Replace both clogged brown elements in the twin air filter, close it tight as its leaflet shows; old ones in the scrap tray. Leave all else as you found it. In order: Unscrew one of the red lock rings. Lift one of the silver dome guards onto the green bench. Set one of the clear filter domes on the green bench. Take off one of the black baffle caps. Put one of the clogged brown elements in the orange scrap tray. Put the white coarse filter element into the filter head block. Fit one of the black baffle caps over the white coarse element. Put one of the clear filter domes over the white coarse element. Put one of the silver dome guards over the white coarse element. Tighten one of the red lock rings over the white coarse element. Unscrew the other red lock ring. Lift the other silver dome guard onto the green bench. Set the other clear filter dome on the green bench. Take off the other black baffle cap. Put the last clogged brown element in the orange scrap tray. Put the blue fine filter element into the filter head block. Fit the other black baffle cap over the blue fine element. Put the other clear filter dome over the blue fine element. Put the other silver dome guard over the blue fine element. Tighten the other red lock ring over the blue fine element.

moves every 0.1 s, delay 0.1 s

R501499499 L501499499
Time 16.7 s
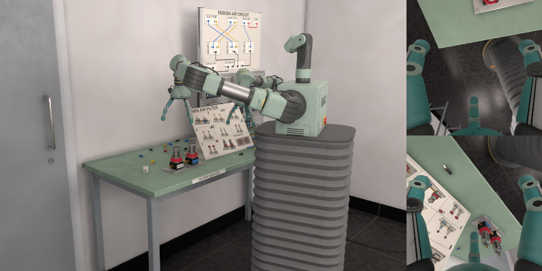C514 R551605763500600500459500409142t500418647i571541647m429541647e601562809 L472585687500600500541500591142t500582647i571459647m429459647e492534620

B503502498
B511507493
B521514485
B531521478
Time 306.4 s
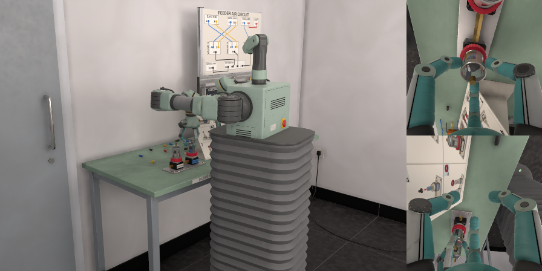C514 R524617775500600500543500410053t500466647i530517647m470518647e588566802 L482631742500600500400500507048t500531646i528484646m472484646e451564679

Li502499501
hold
L501500498500496500500t500508501i506497501m494496501
L501503498500487500500i506497500
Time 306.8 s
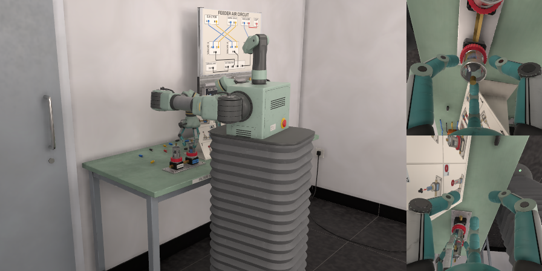C514 R524616775500600500543500410053t500466647i530517647m470518647e588566802 L482631742500600500400500507058t500537646i532481647m468481646e451564679

L501508498500475500500m495497500
L501513498500463500500t500502500
L500516499500455500500
L501517499500450500500
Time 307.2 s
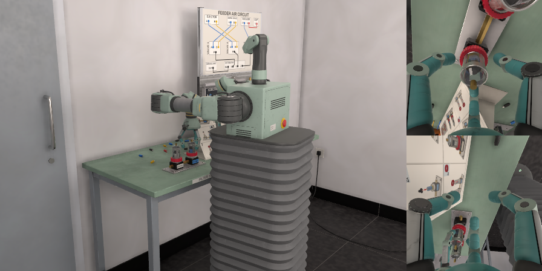C514 R524616775500600500543500410053t500466647i530517647m470518647e588566802 L482634742500600500404500473069t500543647i537479647m463478646e451568679

L501517499500449500500
L501517499501448500500
L501516498501452500500
L501514498501458500500
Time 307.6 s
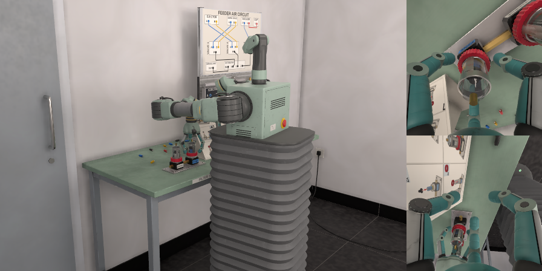C514 R524616775500600500543500410053t500466647i530517647m470518647e588566802 L482640742500600500433500426069t500543647i537479647m463478646e452576679

L501510498500470500500t500491500i493504500m507504500
L500505498500482500500t500497500i497502500m503502500
Lt500487497i484509496m515509496
Lt500494500i496502500m504503500
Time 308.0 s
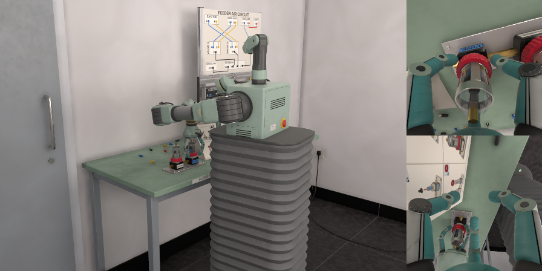C514 R524616775500600500543500410053t500466647i530517647m470518647e588566802 L482643742500600500455500411056t500536646i531482646m469482646e452580678

Lt500499501i501499501m499499501
Lt500490497i487507496m513508496
Lt500479492i472516488m527516488
Lt500472488i466520481m534520481
L501499499500514501500t500475489i468519483m532519483
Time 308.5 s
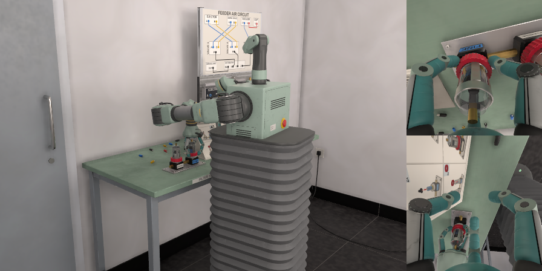C514 R524616775500600500543500410053t500466647i530517647m470518647e588566802 L482643742500600500455500411051t500533646i529483646m471482646e452580678

L500499499500537501500t500476490i470517484m530518484
L500498499500560500500t500477490i471517485m529517485
L500498499500574500500t500477491m529517486
L500499499500579500500t500478491i472516486
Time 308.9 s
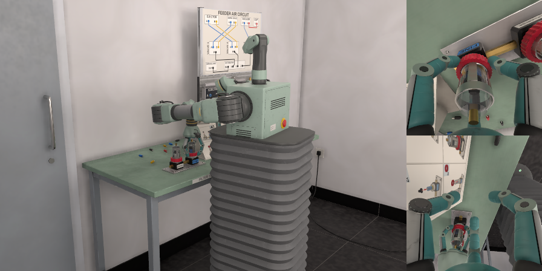C514 R524616775500600500543500410053t500466647i530517647m470518647e588566802 L482643742500600500424500435051t500533646i529483646m471482646e452576679

L501499499500581500500
L501499499500582500500
L501499499500582500500
L501499499500582500500t500477491i471517485m529517485
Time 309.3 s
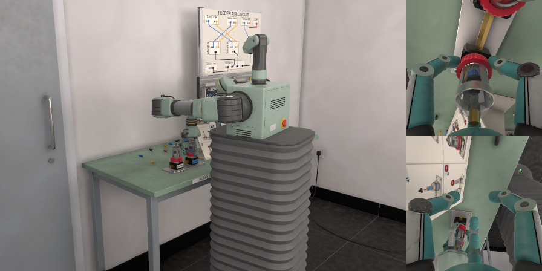C514 R524616775500600500543500410053t500466647i530517647m470518647e588566802 L482643742500600500402500519051t500533646i529483646m471483646e452570680

L501499499500582500500
L501499499500582500500
L501499498500582500500
L501499498500582500500
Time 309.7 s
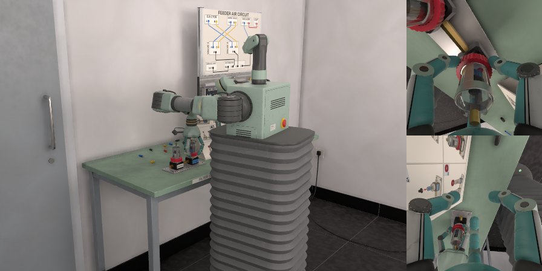C514 R524616775500600500543500410053t500466647i530517647m470518647e588566802 L482643742500600500444500583051t500533646i529483646m471483646e453565681

L501499498500582500500
L501499498500581500500
L501499498500581500500
L501499498500581500500
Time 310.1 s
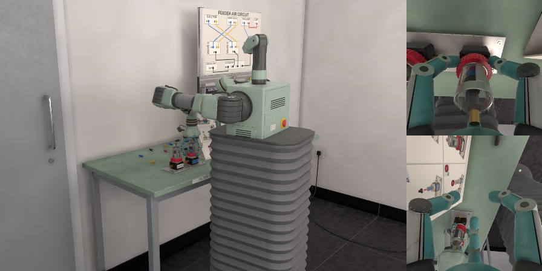C514 R524617775500600500543500410053t500466647i530517647m470518647e588566802 L482643742500600500530500595051t500533646i529484646m471483646e454561682

L500499498500582500500
L500499498500582500500
L500499498500582499500
L500499498500582500500
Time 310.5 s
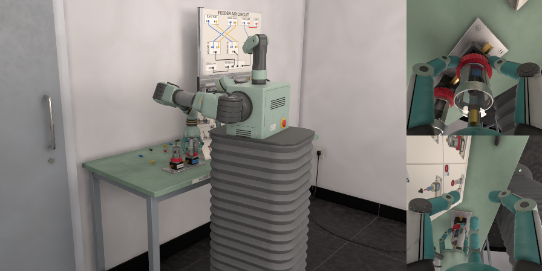C514 R524616775500600500543500410053t500466647i530517647m470518647e588566802 L482644742500600500597500526051t500533646i529483646m471483646e455556683

L500499498500582500500
L500499498500582500500
L500499498500582500500
L500499498500568500500i470516485m529518485
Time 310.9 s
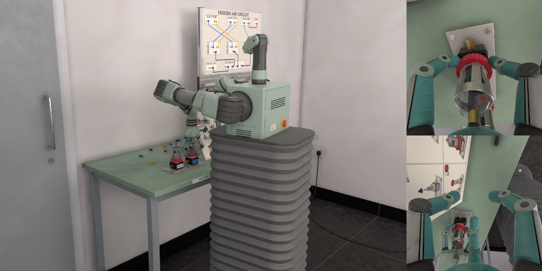C514 R524616775500600500543500410053t500466647i530517647m470518647e588566802 L482644742500600500580500440051t500533646i529483646m471483646e456554684

L500499498500544500500
hold
hold
L500499499500502500500
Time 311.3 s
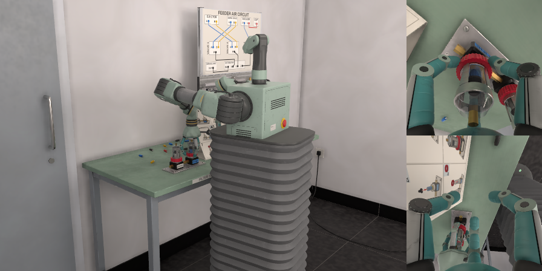C514 R524616775500600500543500410053t500466647i530517647m470518647e588566802 L482644742500600500543500409051t500533646i529483646m471483646e457553684

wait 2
Lt500482494i477513490m523513490
Lt500494499i492505498m508505498
Lt500501500i501500500m499500500
L500499498t500502500i502499500m498499500
Lt500503500i502498500m498498500
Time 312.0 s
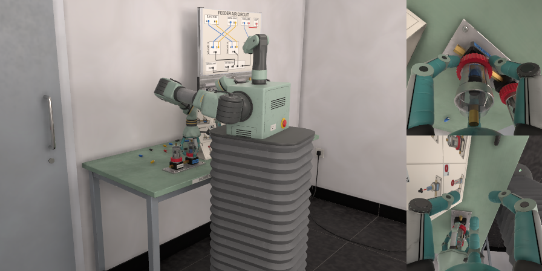C514 R524616775500600500543500410053t500466647i530517647m470518647e588566802 L482644742500600500542500409056t500536646i531482646m468482646e457553684

Lt500503500i502498500m497498500
Li502498500
Lm499499500
L501498499500496500500t500501500i502499500m499500500
L501498499500475500500t500501500
L501498499500451500500t500501500e498508500
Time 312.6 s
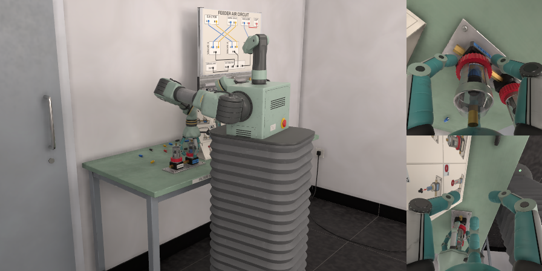C514 R524616775500600500543500410053t500466647i530517647m470518647e588566802 L482644742500600500542500409062t500539646i533480646m466480646e457553684

L500499498500432500500t500501500i501500500m499499500
L500499498500423500500
L500499498500420500500
L500499498500418500500
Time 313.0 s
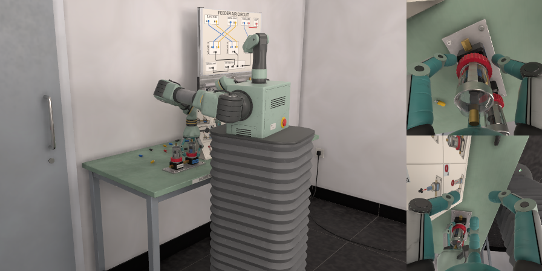C514 R524616775500600500543500410053t500466647i530517647m470518647e588566802 L482644742500600500592500460064t500540646i534480646m465480646e456556684

L500498499500418500500
L500498499500418501500
L501499499500418501500
L501499498500418500500
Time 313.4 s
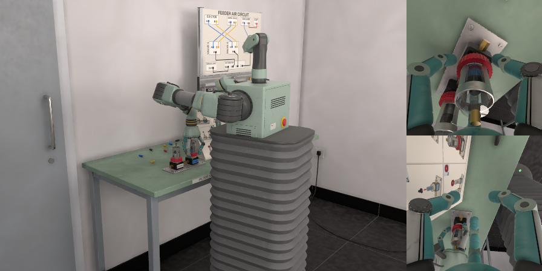C514 R524617775500600500543500410053t500466647i530517647m470518647e588566802 L482643742500600500593500537064t500540646i534480646m465480646e455558683

L501499498501419500500e496517497
L500498498501419500500
L501499498500419500500
L500498499500418500500
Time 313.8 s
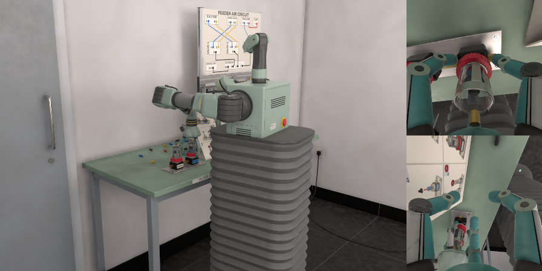C514 R524616775500600500543500410053t500466647i530517647m470518647e588566802 L482644742500600500519500598064t500540646i534480646m465480646e453563681

L501499499500418500500
L500498499500418500500
L501499498500418500500
L500499498500418500500
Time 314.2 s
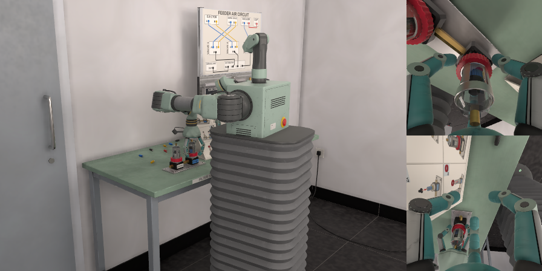C514 R524616775500600500543500410053t500466647i530517647m470518647e588566802 L482643742500600500443500582064t500540646i534480646m465480646e453566681

L500499498500418500500
L500499499500419500500
L500499499500419500500
L500498499500423500500t500496500i497502500m503502500
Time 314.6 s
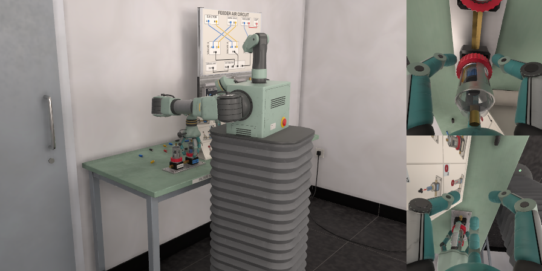C514 R524616775500600500543500410053t500466647i530517647m470518647e588566802 L482644742500600500400500496064t500540646i534480646m465480646e452573679

L500499498500443500500t500495500i496502500m508505500
L500498498500467500500m503502500
L501499498t500495500i496502500m503502500
Lt500495500i501500500m499500500
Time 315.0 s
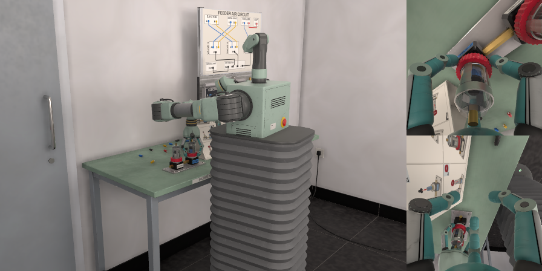C514 R524616775500600500543500410053t500466647i530517647m470518647e588566802 L482644742500600500419500442056t500536646i532482646m469482646e452576679

Lt500490497i487507496m513508496
Lt500480493i474515489m526516489
Lt500472487i465520481m535521480
L501498499500504500500t500474488i467518482m534519481
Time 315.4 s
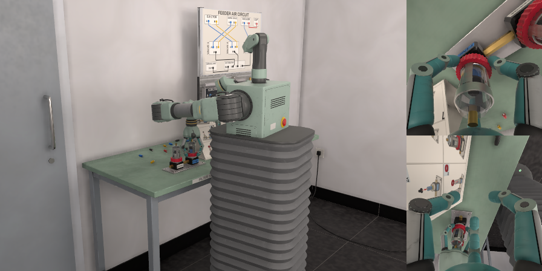C514 R524616775500600500543500410053t500466647i530517647m470518647e588566802 L482644742500600500421500439052t500533646i530484646m470483646e452577679

L501498499500525500500t500475489i468517484m532518483
L501498499500549500500t500476490i469516485m531517485
L501498499500569500500t500477491i470516485
L501498499500578500500
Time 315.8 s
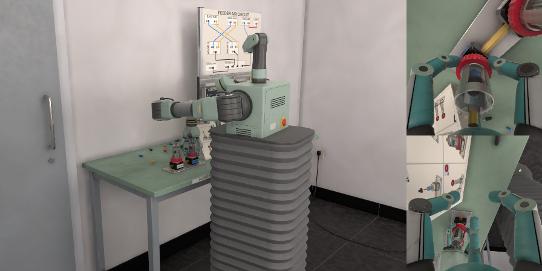C514 R524616775500600500543500410053t500466647i530517647m470518647e588566802 L482644742500600500403500475051t500533646i529483646m470483646e452573679

L501498499500581500500i471516486m531516485
L501498499500581500500
L501498498501581500500
L501498498501582500500e501488502
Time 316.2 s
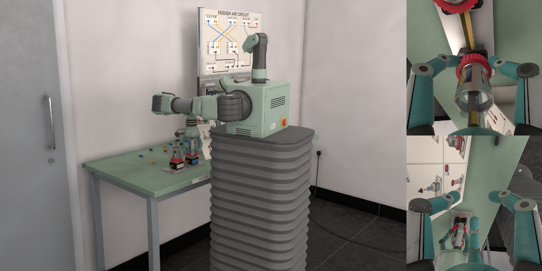C514 R524617775500600500543500410053t500466647i530517647m470518647e588566802 L482644742500600500419500559051t500533646i530483646m471483646e453567681

L501498498500582500500
L501498498500582500500
L501498498500582500500
L501498498500582500500
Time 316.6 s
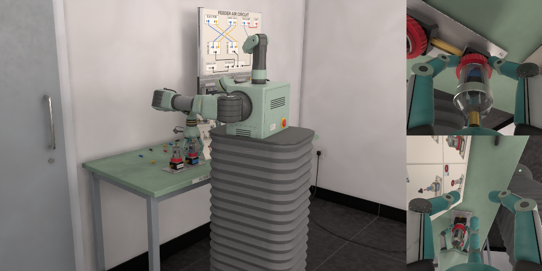C514 R524616775500600500543500410053t500466647i530517647m470518647e588566802 L482644743500600500496500600051t500533646i530483646m471483646e453563682

L501498498500582500500t500478491i471515486m530515485
L500498498500581500500
L500498498501581500500
L500498498501582500500
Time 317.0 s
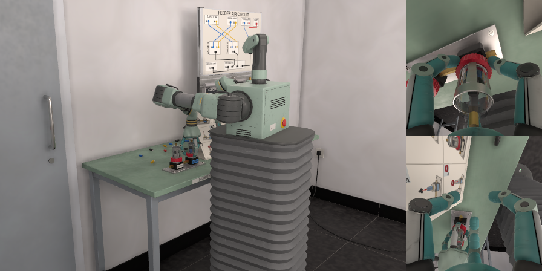C514 R524616775500600500543500410053t500466647i530517647m470518647e588566802 L482644742500600499568500573051t500533646i530483646m471483646e454560683

L500498498501582500500
L500498498500582500500
L500498498500582500500
L500498498500582500500
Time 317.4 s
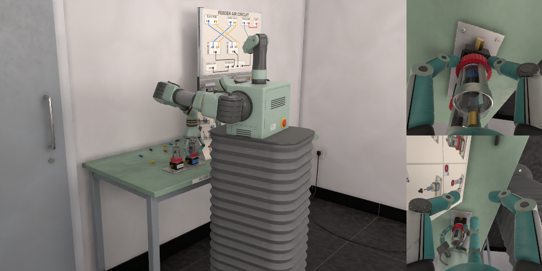C514 R524616775500600500543500410053t500466647i530517647m470518647e588566802 L483644742500600500598500481051t500532646i530483646m471483646e456556684

L500498498500582500500
L500498499500577500500
L500498499500557500500
hold
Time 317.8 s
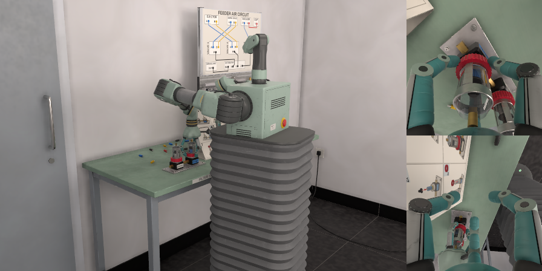C514 R524616775500600500543500410053t500466647i530517647m470518647e588566802 L482644742500600500552500414051t500533646i530483646m471483646e457554684

L500498499i470515486m531515485
L500498499500504500500
hold
hold
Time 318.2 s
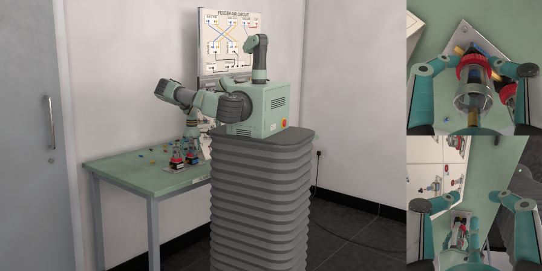C514 R524616775500600500543500410053t500466647i530517647m470518647e588566802 L482644742500600500541500409051t500533646i530483646m471483646e457553684

hold
Lt500488497i484508495m517508495
Lt500499500i499500500m501500500
Lt500501500i501499500m499499500
Lt500502500i502499500m498499500
Lt500503500i503498500m498498500
Lm497498500
Lt500502499m498499500
